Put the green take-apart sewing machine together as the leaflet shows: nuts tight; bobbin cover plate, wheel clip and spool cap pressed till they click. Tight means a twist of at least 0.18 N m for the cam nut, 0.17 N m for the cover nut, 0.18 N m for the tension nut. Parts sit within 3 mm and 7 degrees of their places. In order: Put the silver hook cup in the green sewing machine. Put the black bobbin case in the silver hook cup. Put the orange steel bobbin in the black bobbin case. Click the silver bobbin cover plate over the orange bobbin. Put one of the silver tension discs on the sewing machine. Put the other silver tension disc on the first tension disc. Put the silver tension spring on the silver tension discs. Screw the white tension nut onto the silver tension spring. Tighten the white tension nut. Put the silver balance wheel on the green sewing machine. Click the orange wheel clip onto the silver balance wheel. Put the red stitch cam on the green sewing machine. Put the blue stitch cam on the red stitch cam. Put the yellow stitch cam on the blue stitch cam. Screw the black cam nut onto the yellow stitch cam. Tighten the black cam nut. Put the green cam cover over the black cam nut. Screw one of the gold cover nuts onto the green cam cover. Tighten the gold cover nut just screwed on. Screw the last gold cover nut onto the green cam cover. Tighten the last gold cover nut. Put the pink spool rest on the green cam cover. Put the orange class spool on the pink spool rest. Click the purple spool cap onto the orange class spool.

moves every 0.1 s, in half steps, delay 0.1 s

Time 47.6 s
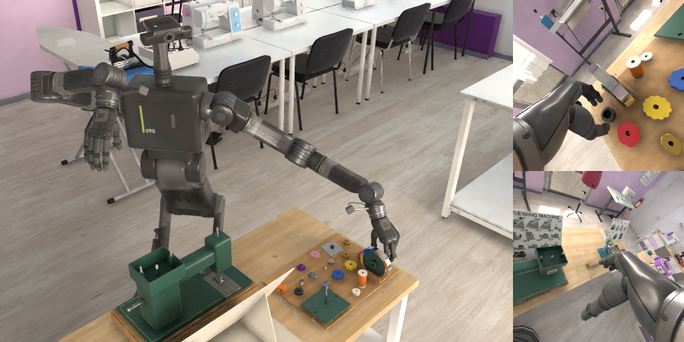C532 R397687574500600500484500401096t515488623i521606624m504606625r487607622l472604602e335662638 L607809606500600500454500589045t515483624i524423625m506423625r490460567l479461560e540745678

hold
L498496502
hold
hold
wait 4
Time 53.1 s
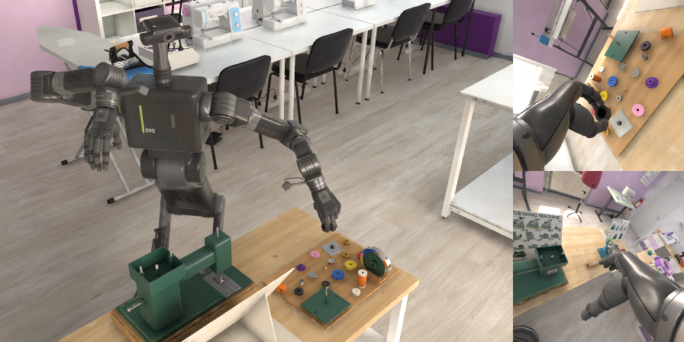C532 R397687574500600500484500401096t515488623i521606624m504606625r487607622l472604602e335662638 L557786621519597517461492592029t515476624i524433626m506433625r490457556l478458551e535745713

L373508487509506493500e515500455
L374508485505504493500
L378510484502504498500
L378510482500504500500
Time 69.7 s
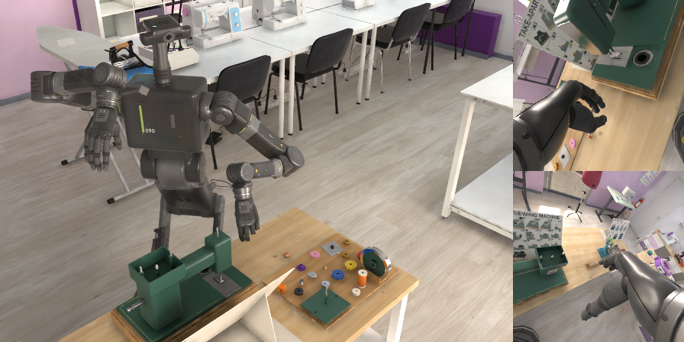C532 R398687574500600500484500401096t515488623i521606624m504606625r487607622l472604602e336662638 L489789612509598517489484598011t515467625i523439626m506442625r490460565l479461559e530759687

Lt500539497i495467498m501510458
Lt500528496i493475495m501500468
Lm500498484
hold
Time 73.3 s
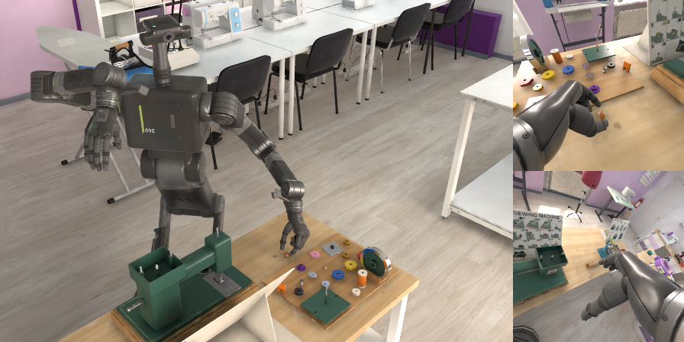C532 R397687574500600500484500401096t515488623i521606624m504606625r487607622l472604602e336662638 L526814620458585467437500578017t515476625i515431625m506457574r490460567l479461560e505764729

L498516498
hold
hold
hold
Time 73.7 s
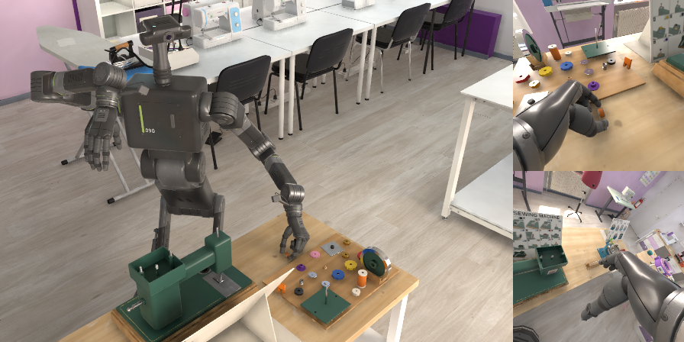C532 R398687574500600500484500401096t515488623i521606624m504606625r487607622l472604602e336662638 L526817620458585467437500578017t515476625i515431625m506457574r490460567l479461560e504765728

Lt500495500i500503500
Lt500490500i500508500
Lt500497499i500506500
Lt501493498i501506498m500500499r500500499l500500499
Lt501487496i502512496m500500497r500500497l500500497
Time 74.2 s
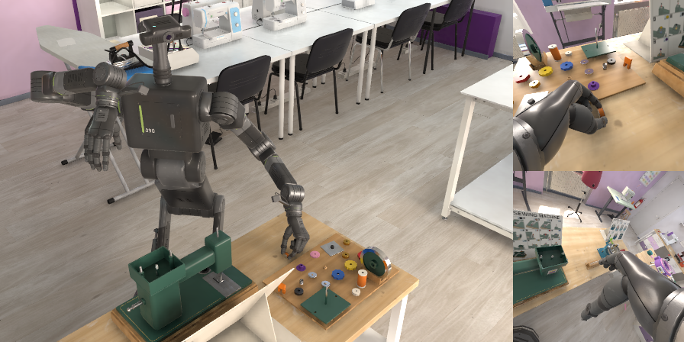C532 R398687574500600500484500401096t515488623i521606624m504606625r487607622l472604602e336662638 L526817620458585467437500578008t515469625i515436626m506457574r490460567l479461560e504765728

Lt502481494i503516494l501500497
Lt501483495m500500497r500500497
Lm500500497r500500497l501499497
Lm500500497r500500497
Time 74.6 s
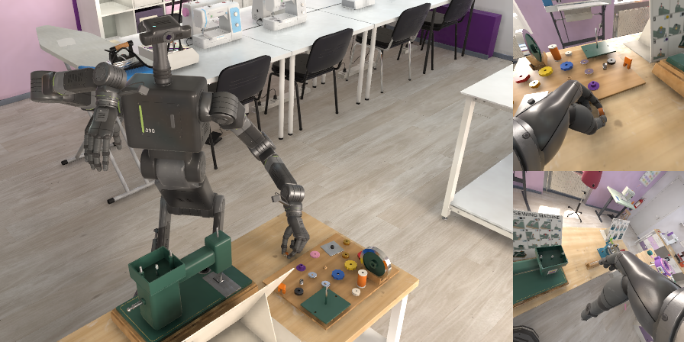C532 R398687574500600500484500401096t515488623i521606624m504606625r487607622l472604602e336662638 L526817620458585467437500578005t515467624i516438625m506456572r490460564l479461557e504765728

Lt502484495m500500497r500500497
Lm500500497r500500497l500500498
hold
L500490500t503484495m500500497r500499497l500500498
L500474500
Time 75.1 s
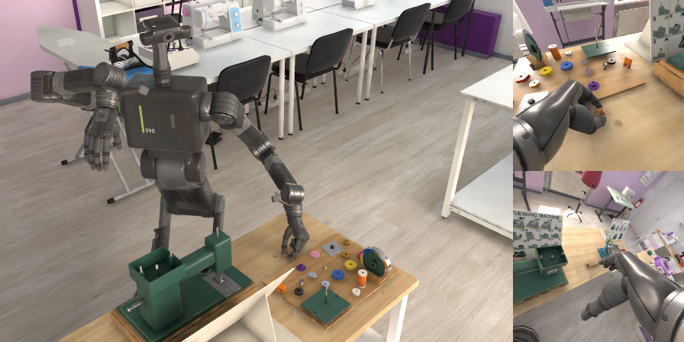C532 R398687574500600500484500401096t515488623i521606624m504606625r487607622l472604602e336662638 L526817620458585467437500578005t514467624i516438625m506456567r490460559l479460554e504765728

L496466499503502495500m500500497l500499498
L491468497508502489500
L488478498513504480500m500499498r499499499
L488484498518506473500
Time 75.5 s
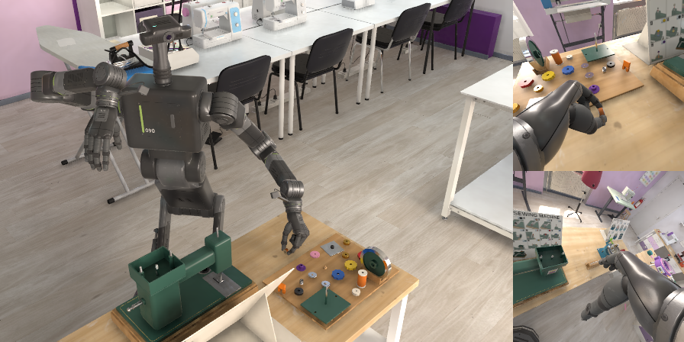C532 R398687574500600500484500401096t515488623i521606624m504606625r487607622l472604602e336662638 L526812620461587469438500579005t515467624i516438625m506456564r490459557l479459552e505765729

L485488496522508470500
L485488494523508468500r500499499l500499499
L485490494521510468500
L485492494521510468500
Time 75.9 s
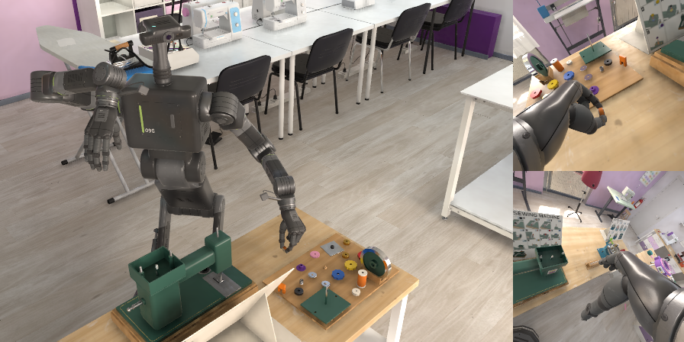C532 R397687574500600500484500401096t515488623i521606624m504606625r487607622l472604602e336662638 L524810620478596483442501581005t515467624i516438625m506455563r490458557l478459551e504767725

L485494494521510468500
L485494494521512466500
L485496494519514467500
L485498496519514469500
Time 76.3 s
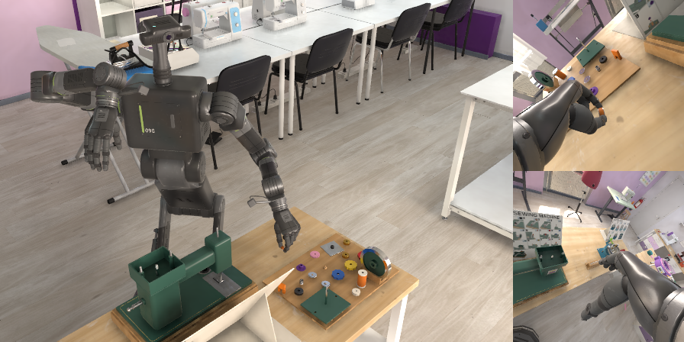C532 R398687574500600500484500401096t515488623i521606624m504606625r487607622l472604602e336662638 L523809620499600498448501585005t515467624i516438625m506455563r490457556l478458551e506769720

L485500496519514469500
L485500496517514467500
L483502497515516467500
L484502498513516468500
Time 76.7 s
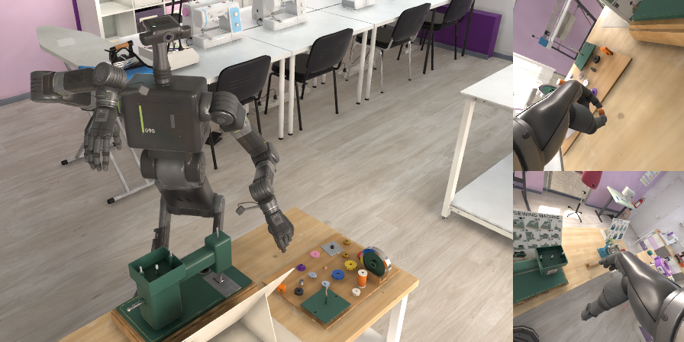C532 R398687574500600500484500401096t515488623i521606624m504606625r487607622l472604602e336662638 L521809620522597510457500590005t515467624i516438625m506455563r490457556l478458551e508770715

L486504498513516468500
L486506500513516466500
L486506500511518466500
L486506500511518466500
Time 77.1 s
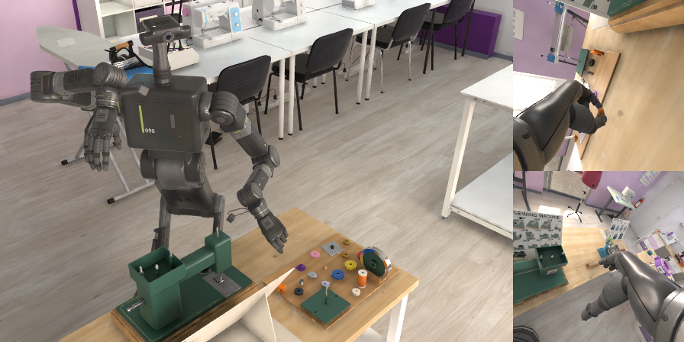C532 R397687574500600500484500401096t515488623i521606624m504606625r487607622l472604602e336662638 L519810619545588515467501594005t515467624i516438625m506455563r490457556l478458551e508771712

L486506500509518466500
L486508502507518467500e507498495
L486510504507518467500
L488510504507516467500
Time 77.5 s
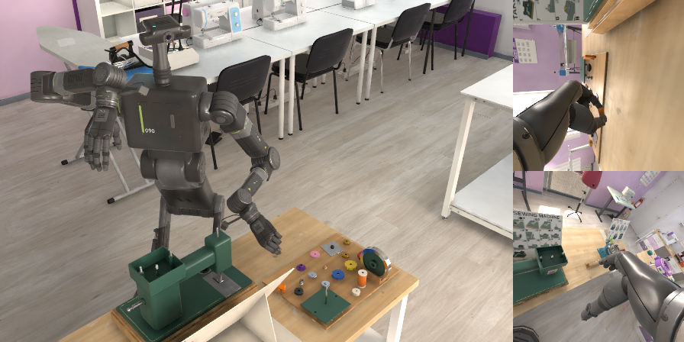C532 R397687574500600500484500401096t515488623i521606624m504606625r487607622l472604602e336662638 L517811619566574513480501598005t515467624i516438625m506455563r490457556l478458550e509771710

L488510504505514469500
L488510504504514473500
L490514503503510479500
L494520503502506488500
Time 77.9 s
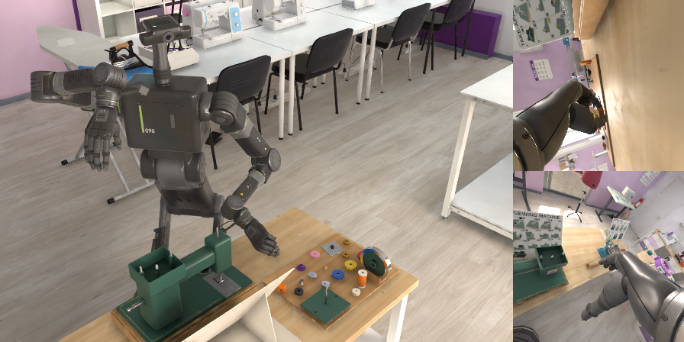C532 R398687574500600500484500401096t515488623i521606624m504606625r487607622l472604602e336662638 L516813620581558508490500599005t515467624i516438625m506455563r490457556l478458550e509772710

L496518501
L496510501
hold
hold
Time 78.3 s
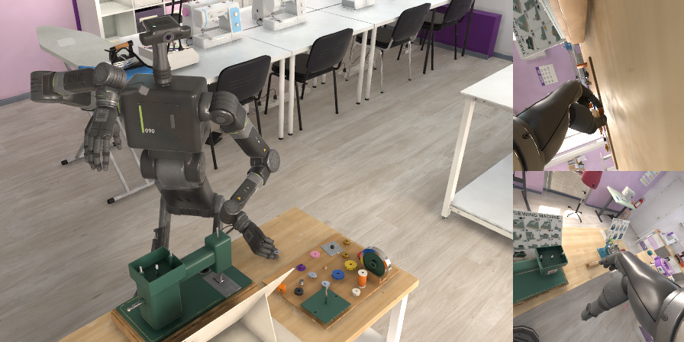C532 R398687574500600500484500401096t515488623i521606624m504606625r487607622l472604602e336662638 L516816620585553506493500600005t515467624i516438625m506455563r490457556l478458551e508772710

hold
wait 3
Lt503484495i501515496
L498502500
L498506498
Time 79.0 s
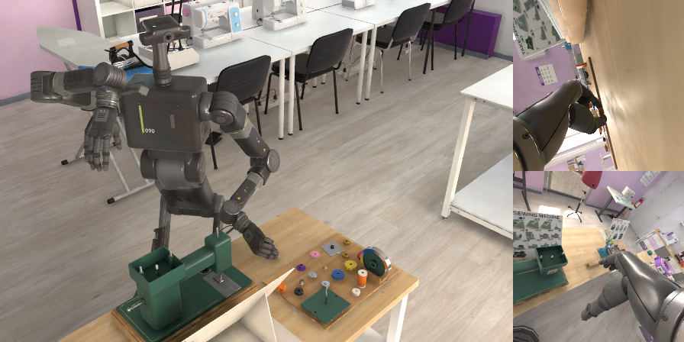C532 R398687574500600500484500401096t515488623i521606624m504606625r487607622l472604602e336662638 L515816620584553506493500600005t516466624i515438625m507455563r490457556l478458550e508772710

L498508498
L498506500i503517494
hold
L498502500
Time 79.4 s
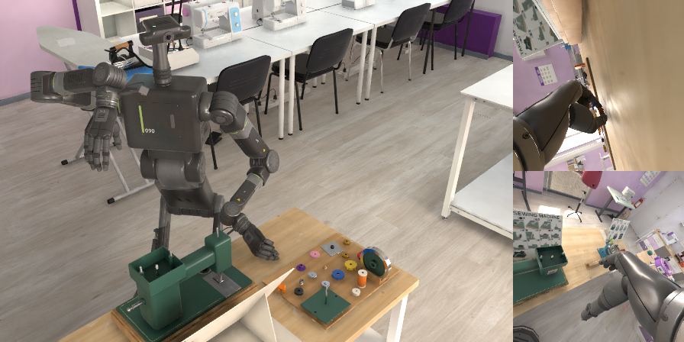C532 R398687574500600500484500401096t515488623i521606624m504606625r487607622l472604602e336662638 L515818620584553506493500600005t517466624i515437626m507455563r490457556l478458550e507773709

hold
hold
L500500500
hold
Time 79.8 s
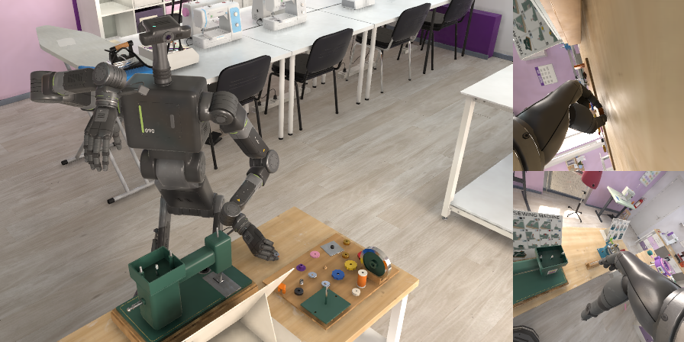C532 R397687574500600500484500401096t515488623i521606624m504606625r487607622l472604602e336662638 L515818620584553506493500600005t516466624i515438625m507455563r490457556l478458550e507773709

hold
Lt501492498i501508498
Lt501500500i500501500
Lt500501500i500499500
Lt501502500i500499500
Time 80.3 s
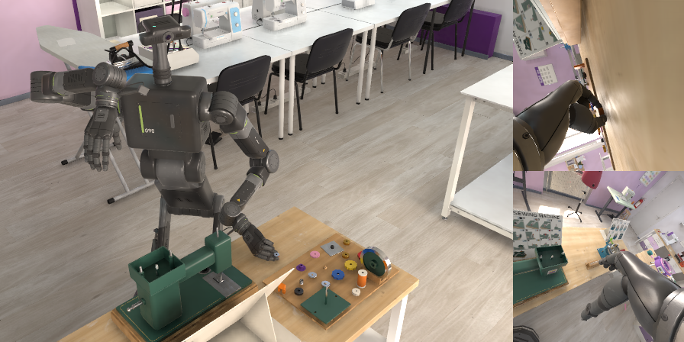C532 R397687574500600500484500401096t515488623i521606624m504606625r487607622l472604602e336662638 L515818620584553506493500600006t515467624i515437626m507455563r490457556l478458550e507773709

Lt501502500i500498500
Lt501503500i500497500
Lt501509500i500493499m500501504r500500503l500502503
Lt500510500i500492499r500501504l500501503
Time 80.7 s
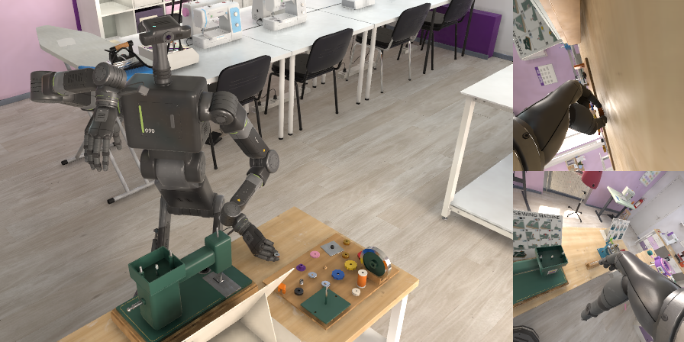C532 R397687574500600500484500401096t515488623i521606624m504606625r487607622l472604602e336662638 L516818620584553506493500600009t515469624i515435626m507455563r490457556l478458550e507773709

Lt500510500i500493499m500502508r500502507l501502506
Lt501507500i500499500m500501507l501501503
Lt501501500i500499500m500500507r500501506l501501506
Lt501493500i501505500m500499503r500500503l500500503
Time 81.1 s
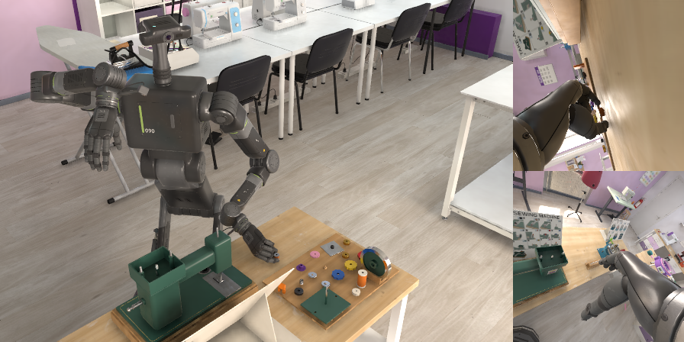C532 R398687574500600500484500401096t515488623i521606624m504606625r487607622l472604602e336662638 L516819620584553506493500600022t515479624i515427625m507457570r490459562l479460556e507773709

Lt501489499i501506499m500499498r500500498l500500499
Lm500500497r500500497
L498494500i500504499m500500497
L498488500t500499500i500501500m500500497r500500497l501499498
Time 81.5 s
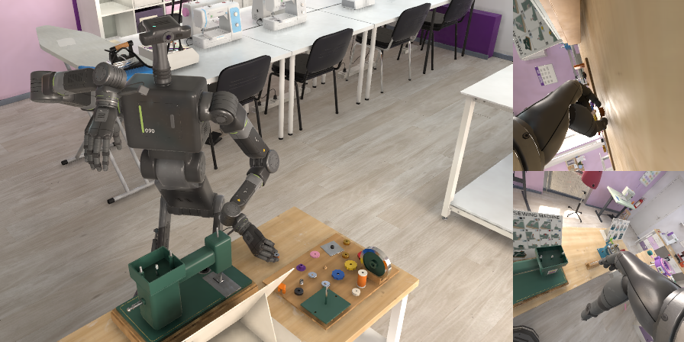C532 R397687574500600500484500401096t515488623i521606624m504606625r487607622l472604602e336662638 L516818620584553506493500600012t515471623i516432624m507456571r490459563l478460556e507773709

L498482500t499507501i499497501m500500502r500500502l500500502
L498476500m500500502r500500504l500500502
L498474500i499497501m500499503
L498470500m500500502l500500502
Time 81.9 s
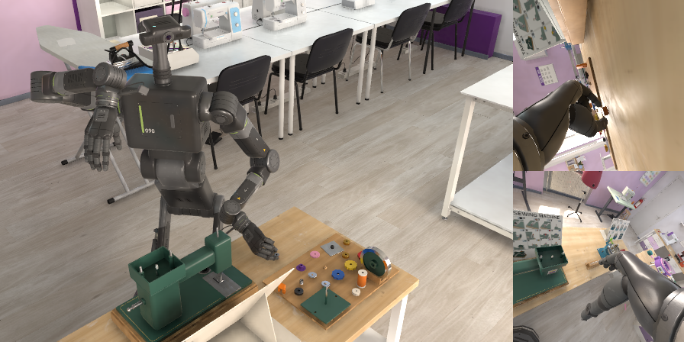C532 R398687574500600500484500401096t515488623i521606624m504606625r487607622l472604602e336662638 L515816620584553506493500600013t515472624i516432625m507457570r490460562l479460556e508772710

L500472500m500500502r500500501
L500474500
L498482500m500500501l501500501
hold
